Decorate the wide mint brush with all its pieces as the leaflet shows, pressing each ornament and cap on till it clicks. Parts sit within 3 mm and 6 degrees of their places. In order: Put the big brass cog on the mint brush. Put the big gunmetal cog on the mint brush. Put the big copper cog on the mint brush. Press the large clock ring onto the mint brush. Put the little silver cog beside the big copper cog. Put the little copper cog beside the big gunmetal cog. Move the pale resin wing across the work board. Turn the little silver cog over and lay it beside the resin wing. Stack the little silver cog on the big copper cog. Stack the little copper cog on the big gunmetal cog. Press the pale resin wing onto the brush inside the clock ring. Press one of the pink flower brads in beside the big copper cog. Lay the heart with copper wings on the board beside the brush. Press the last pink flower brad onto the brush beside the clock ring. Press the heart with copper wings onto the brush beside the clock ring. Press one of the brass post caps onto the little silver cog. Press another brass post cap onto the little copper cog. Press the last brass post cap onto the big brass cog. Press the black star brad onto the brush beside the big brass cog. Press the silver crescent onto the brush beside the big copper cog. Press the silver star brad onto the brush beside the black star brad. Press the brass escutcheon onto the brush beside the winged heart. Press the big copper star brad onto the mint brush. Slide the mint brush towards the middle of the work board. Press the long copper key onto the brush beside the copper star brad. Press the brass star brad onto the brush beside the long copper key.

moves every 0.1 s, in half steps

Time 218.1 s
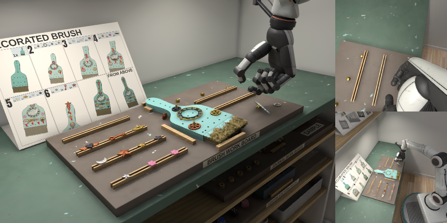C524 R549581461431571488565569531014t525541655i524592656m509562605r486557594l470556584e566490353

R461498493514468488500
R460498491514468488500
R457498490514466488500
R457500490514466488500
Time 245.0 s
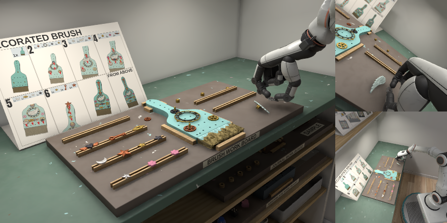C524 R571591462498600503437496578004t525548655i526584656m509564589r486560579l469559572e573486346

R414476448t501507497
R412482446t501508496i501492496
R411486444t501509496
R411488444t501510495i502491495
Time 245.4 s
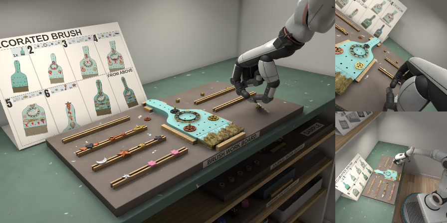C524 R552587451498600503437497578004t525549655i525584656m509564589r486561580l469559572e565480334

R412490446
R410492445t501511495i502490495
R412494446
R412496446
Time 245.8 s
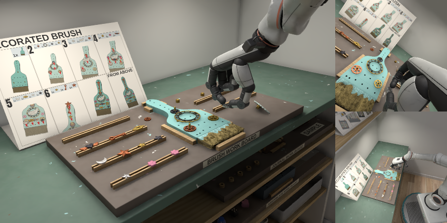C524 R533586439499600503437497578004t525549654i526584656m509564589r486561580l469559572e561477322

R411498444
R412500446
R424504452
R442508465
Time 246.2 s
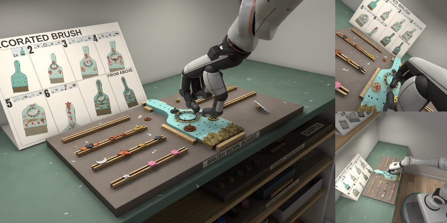C524 R514586428499600503437497578004t525549654i526584656m509564589r486561580l469559572e560476314

R461512475
R477512484
R489506491t501509496i502491496
Rt501506498i501494498r499501499
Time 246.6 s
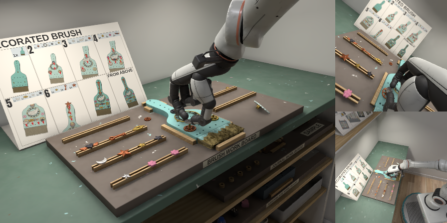C524 R508589424498600503437497578004t525549654i526584656m509564589r486561580l469559572e560476313

Rt500505498i500496498
R501500502501500502500
hold
Ri501495498
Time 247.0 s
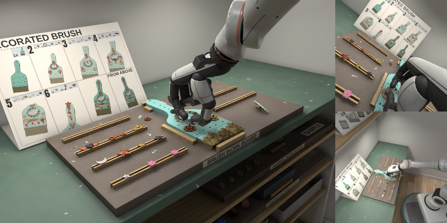C524 R508589425497600503437496578004t524549655i525584657m509564589r485562579l469560572e560476313

hold
R502500499
hold
R502502499
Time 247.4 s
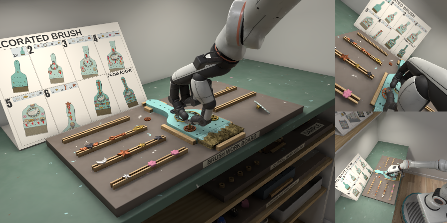C524 R508589425497600503437496578004t524549655i525584657m509564589r485562579l469560572e560476313

R502504499
R502506499
R499508498
R499508498
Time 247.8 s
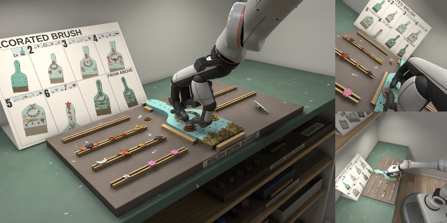C524 R508590425497600503437496578004t524549655i525584657m509564589r485562579l469560572e559476314

R499508498
R500510500
R500510500
hold
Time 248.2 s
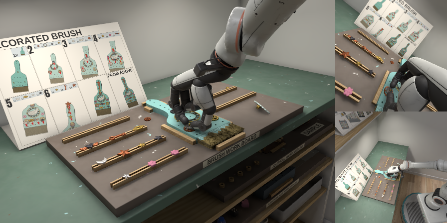C524 R508592425497600503437496578004t524549655i525584657m509564589r485562579l469560572e559476315

hold
Rt501504498i501496498
Rt500501499i500499499
Rt500499500i500501500
Rt500498500i500502500
R499496498
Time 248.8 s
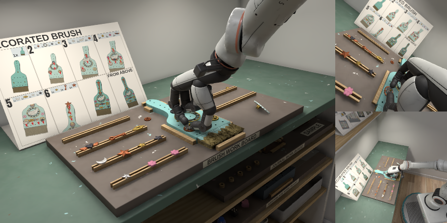C524 R508592425497600503437496578006t524547654i525585657m509564589r485562579l469560572e559476315

R502488499t500499500i500502500m500500501r500500501l500500501
R500476500t500499500i499502500m500499507r500499502l500499502
R491470508m500497511r500497508l501497507
R477468520m500497511r500498505l502495507
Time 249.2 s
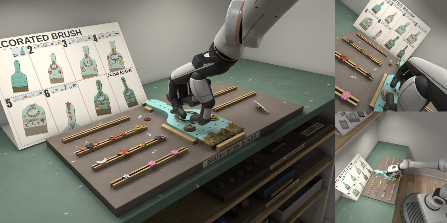C524 R507587426497600503437496578007t524546654i525587657m509561597r485559584l469557577e559476314

R461476539m500500504r500498509l501498507
R447486553m500500503r500499507
R438500559m500500503r500499507l500501504
R438508559m500500503r500500503
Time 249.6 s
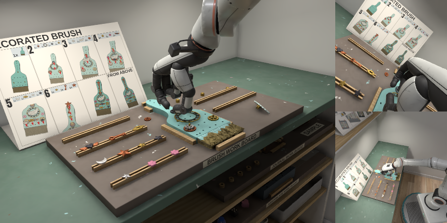C524 R496586437498600502437497577007t524546654i525588657m509561602r486558593l469556583e555478324

R439514556m500500503r500499502l501500502
R439516556m500501503
R448520548
R458520538
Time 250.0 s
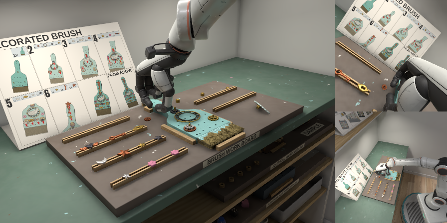C524 R485589448498600502437498577007t524546654i525588657m509561605r486557594l470556584e548483338

R474518525
R486514512
R495508503
hold
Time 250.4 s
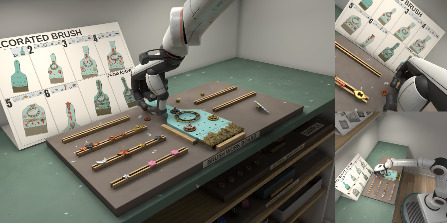C524 R481593452498600503437497577007t524546654i525588657m509562605r486557594l470556584e545485342

hold
hold
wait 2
R503496498
hold
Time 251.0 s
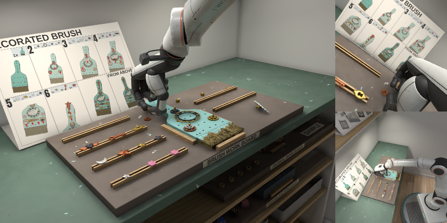C524 R481593451497600503437496578007t524546654i525588657m509562605r486557594l470556584e546485342

hold
hold
R498506497
R495514493
R493518493
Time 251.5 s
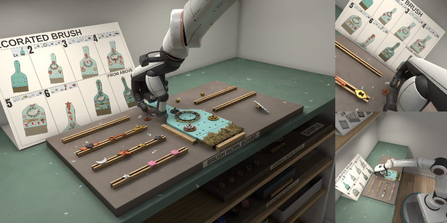C524 R481594451497600503437496578007t524546654i525588657m509562605r486557594l470556584e545485342

R493516493
R497514495
R501508497
R502504499
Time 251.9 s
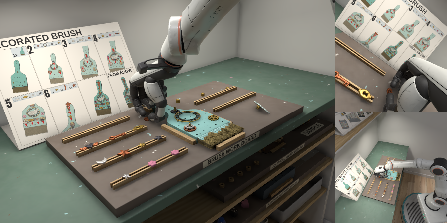C524 R479598450498600503437496578007t524546654i525588657m509562605r486557594l470556584e544486343

R502502499
hold
hold
hold
Rt500505500i501495500
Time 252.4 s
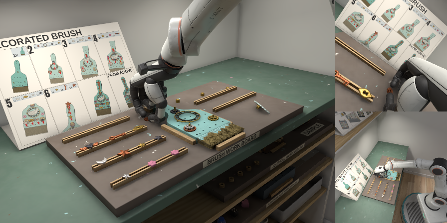C524 R479598450497600503437496578007t524546654i525588657m509562605r486557594l470556584e544486344

hold
Ri501495500
Rt500503500i500495500
Rt500500499i500497498r500500499
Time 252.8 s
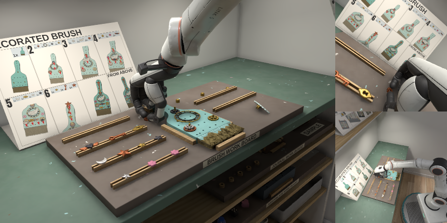C524 R479598450497600503437496578001t524550655i525583658m509562605r486557594l470556584e544486344

Rt501504497i501494496m500500496r500501496l501500497
Rt502508495i502491494m500499495r500500496
Rt502510495r500500496l501501496
Ri502490496m500500495r500500496l501501496
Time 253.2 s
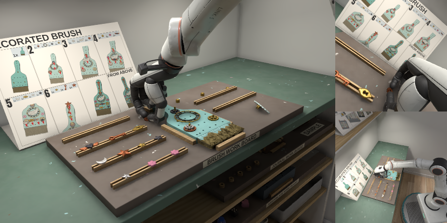C524 R479598450497600503437496578002t524549654i526583656m509561601r486557590l470556580e544486344

Rt501511496m500500495r500500496
Rr500501496l500501497
Rm500500496r500501496l500501497
Rm500500496r500501496l500501497
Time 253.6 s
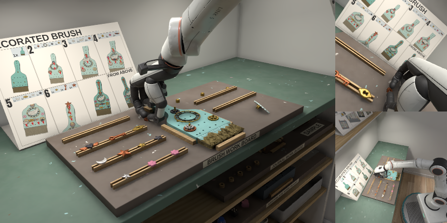C524 R479598450497600503437496578001t524549655i526583657m509561595r486558585l469558576e544486344

R499494498
R499484498m500501496r500501496l500501497
R507472500
R520460501
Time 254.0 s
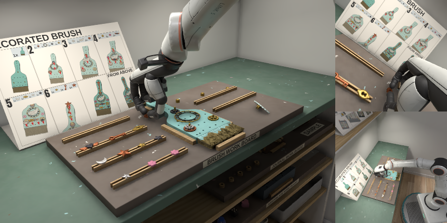C524 R480594450497600503437496578002t524550655i526583657m509562590r486558581l469559573e545485342

R541456503t501510495i501490494m500502498r499502499
R565456504498500501500
R577468506
R569482506r500502499
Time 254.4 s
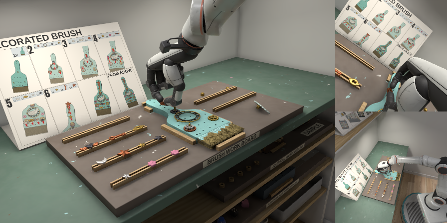C524 R494586452496600503437495578003t524549655i525583657m509564589r486560580l469559573e550483338

R554500504
R533510502
R514514500
hold
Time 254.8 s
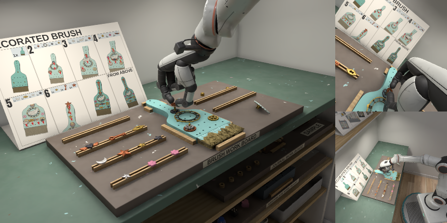C524 R500588452497600502437496578003t524549655i525583657m509564589r486561579l469559572e553482338

hold
hold
hold
hold
R500500500
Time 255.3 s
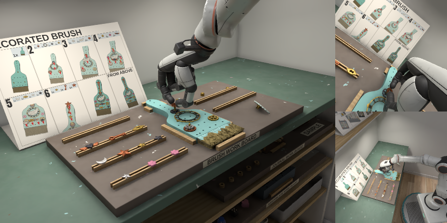C524 R500588452497600502437496578003t524549655i525583657m509564589r486561579l469559572e553482338

R500502500
R501504497
R501504497
R501506497
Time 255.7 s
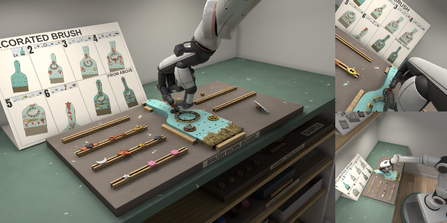C524 R500590452497600502437496578003t524549655i525583657m509564589r486561579l469559572e552483339

R502508499
R502508499
R501508497
R501508497
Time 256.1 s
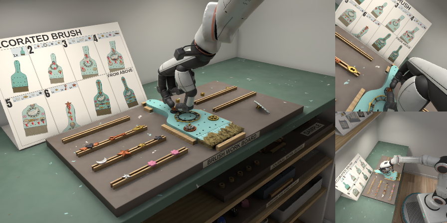C524 R500592452497600502437496578003t524549655i525583657m509564589r486561579l469559572e552483339

hold
R500500500
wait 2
Rt501508496i501492496
Rt500503499i500497499
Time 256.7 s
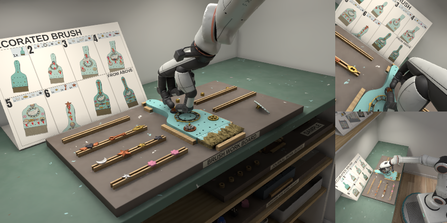C524 R500592452497600502437496578003t524549655i525583657m509564589r486561579l469559572e552483340

Rt500499500i500501500
Rt500498500i500502500
hold
Rt500499500i500502500m500499504r500499502l500499502
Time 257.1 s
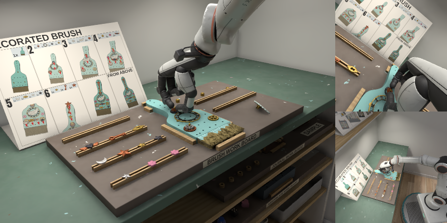C524 R500592452497600502437496578005t524548655i525584657m509564589r486561579l469559572e552483340

R501496497m500499508r500500505l501496504
R501488497t500501500m500499508r500498505l501497507
R502478499502502499500t500498500i499502500m499500509r500497509l501499504
R510478500500516500500t500494500i499507500m499500508l501500503
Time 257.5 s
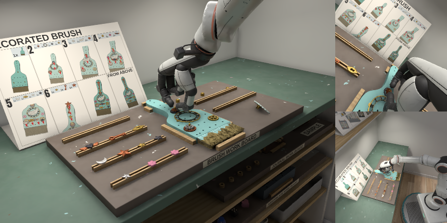C524 R500590452497600503437496578005t524548655i525586657m509563598r486559586l469556578e552483339

R519484499498530501500i499506499m500499507r499501505l501500502
R530488499498538501500r500500503l500500502
R539490500500538500500m500500502r500500503l500500502
R543492500499538498500l500500502
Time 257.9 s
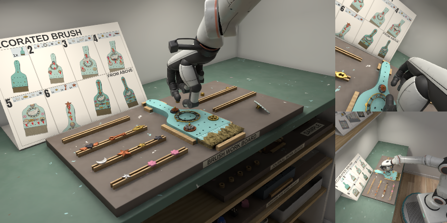C524 R506588453496600502459496591014t524542655i524592656m509562605r486558592l469556581e553481334

R543494500499538498500r500499502l501500502
R544494501499538498500l501500503
R543496502499538498500
R543496500501538497500
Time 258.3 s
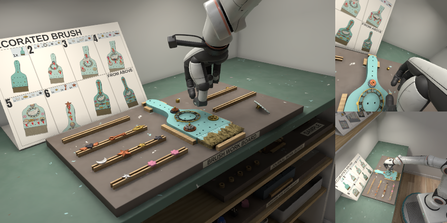C524 R515587453496600502487498599014t524542655i524592656m509562605r486557594l470556584e554480330

R543496500499538496500
R544496501498538497500
R544498501499540498500
R543498500499540498500
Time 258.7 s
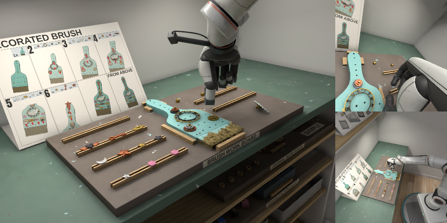C524 R524586453496600502516499599014t524542655i524592656m509562605r486557594l470556584e555479329

R543498500498538497500
R543498502498538497500
R543498502499538498500
R543500500499538498500
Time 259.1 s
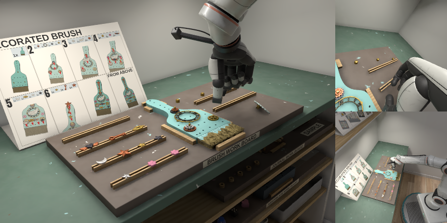C524 R534586454496600502543500590014t524542655i524592656m509562605r486557594l470556584e554480331

R543500500499538498500
R543500500496540498500
R543500500496538498500
R544500501499538498500
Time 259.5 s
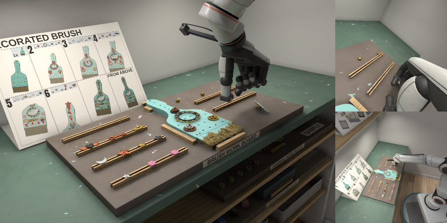C524 R543586454496600501567502574014t524542655i524592656m509562605r486557594l470556584e554481334

R544500501499538498500
R544500501497538499500
R543502500497538499500
R543502500497540499500
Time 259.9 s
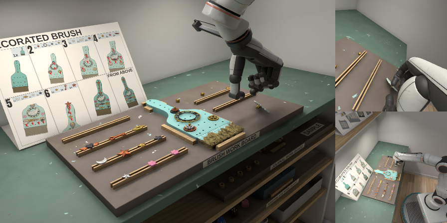C524 R553586454496600501585503552014t524542655i524592656m509562605r486557594l470556584e553483339

R543502500497540499500
R544502501496538498500
R542502501496538498500
R538504499497538499500
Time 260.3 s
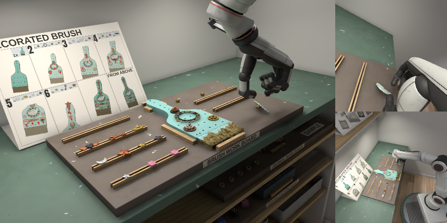C524 R562587455496600501597503525014t524542655i524592656m509562605r486557594l470556584e553486346

R530506499497536499500
R521506498499528498500
R512504499499520498500
R506502498500510500500
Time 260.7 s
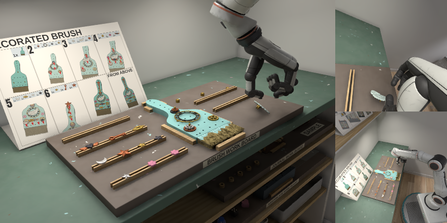C524 R567588455496600501600503503014t524542655i524592656m509562605r486557594l470556584e553489352

hold
hold
hold
R497508502
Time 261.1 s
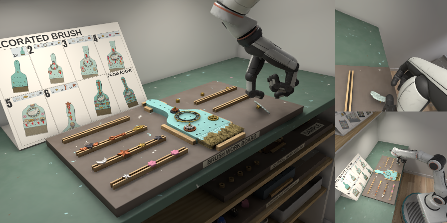C524 R567588455496600501600504502014t524542655i524592656m509562605r486557594l470556584e554489352

R497516507
R498518504
R500512500
R498508497
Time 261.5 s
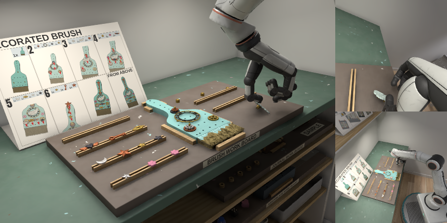C524 R567592456496600501600504503014t524542655i524592656m509562605r486557594l470556584e553491354

R497506495
R494504495
R494502495
R495500496
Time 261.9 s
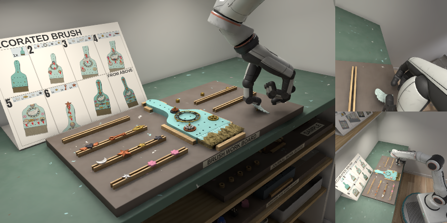C524 R565593455496600501600504503014t524542655i524592656m509562605r486557594l470556584e553491354

R498500497
R498502497
R497500495
R498494497
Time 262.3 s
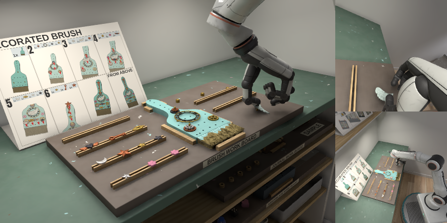C524 R565594455496600501600504503014t524542655i524592656m509562605r486557594l470556584e552491354

R499486498501502502500
R493482500505502511500
R487480499513504523500
R484486498516504528500
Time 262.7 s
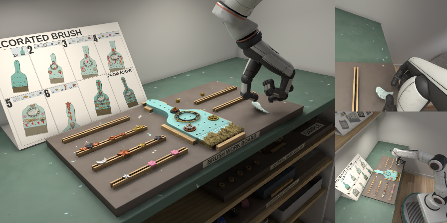C524 R562590456486599507599514501014t524542655i524592656m509562605r486557594l470556584e554488351

R483496497516504528500
R491500497513504523500
R499500496510502515500
R502500496506500508500
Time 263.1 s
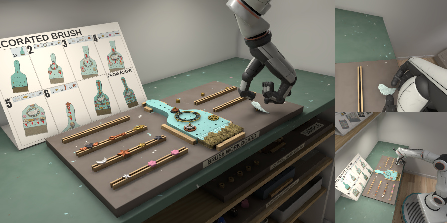C524 R560590456472595516596528501014t524542655i524592656m509562605r486557594l470556584e557485345

hold
hold
R499502503501500502500
R498508508499498503500
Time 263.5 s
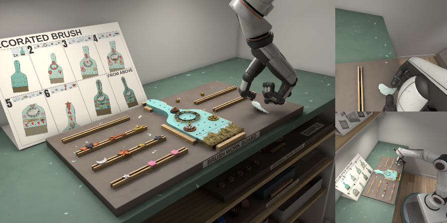C524 R560591456471594516596530501014t524542655i524592656m509562605r486557594l470556584e557485344

R500512510499496503500
R500512510502496503500
R501512504
R500510500
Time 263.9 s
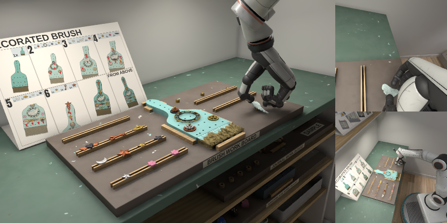C524 R560594458469594516595531504014t524542655i524592656m509562605r486557594l470556584e558486346

R501508497
R501504497500500500500
R499502498
R500500500
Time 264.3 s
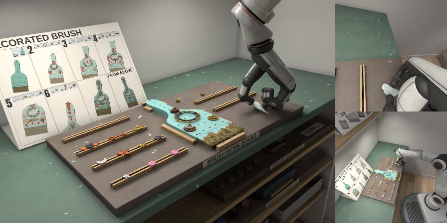C524 R560595458469594516595531503014t524542655i524592656m509562605r486557594l470556584e558486347

Rt500502500i500498500
Rt500505500i500495500
hold
Ri500495500
Rt500498500i500499500
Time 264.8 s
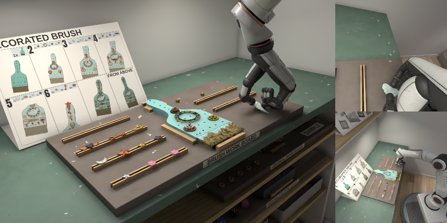C524 R560595458469594516595531503009t524545655i525588657m509562605r486557594l470556584e558486347

Rt501501498i501496498m500500499r500500498l500500499
Rm500500497r500501497l500500498
Rt501504499i501496499m500500496r500500496l500500497
Ri500496499m500500496r500501496l501501497
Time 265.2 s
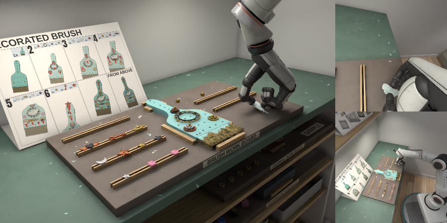C524 R560595458469594516595531503009t525544654i525587656m509562602r486557591l470556583e558486347

Rt500505499i500495499m500500497r500501496l501501497
Rt500506498i501494498m500500497l500501497
Rt500505498i501495498l500500499
Rt500502499i500499499m500500501r500500501l500500501
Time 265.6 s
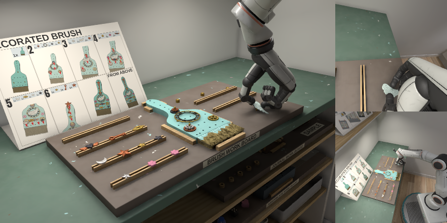C524 R560595458469594516595531503009t525544655i525587657m509562598r486558587l469557579e558486347

Rt500499500i500501500
Rt500498500i500502500
R499500498
R499500498t500499500i499502500m500500502r500499501l500499501
